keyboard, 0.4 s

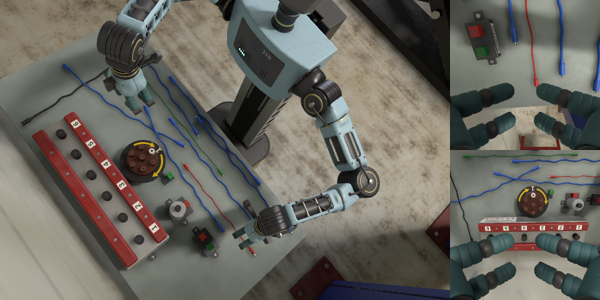R -101 787 398, 0 100 0, 63 0 -77, 20, tips 19 -18 109, 19 18 109, -19 18 109, -19 -18 109. L 275 1091 95, -6 100 -8, 86 9 50, 20, tips 19 18 109, 19 -18 109, -19 -18 109, -19 18 109. Base. Camera 1263, 16 93 32, 98 -17 0

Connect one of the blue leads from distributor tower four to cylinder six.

L> d5 r2 w4 i2 q3 l1 x1
